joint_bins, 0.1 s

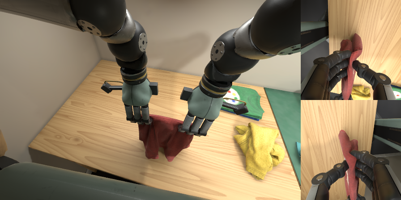R joints 133 32 -104 135 -61 37 21, 327 -71 242, -12 12 -99, -99 4 13, 5, tips 0 -10 144, 23 9 145, 0 13 147, -23 10 146. L joints 128 33 -100 133 -66 36 16, 335 73 242, -11 -11 -99, 99 -2 -11, 5, tips 0 11 144, 23 -8 146, 0 -12 147, -23 -10 146. Torso joints 660. Base. Head 10 52. Camera 127 13 600, 61 11 -79, 17 -99 0

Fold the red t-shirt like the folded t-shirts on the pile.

122 126 123 125 129 123 124 0 128 128 128 128 128 128 128 128 128 128 128 128 123 126 123 125 129 123 125 0 128 128 128 128 128 128 128 128 128 128 128 128 128 128 128 128 128 128
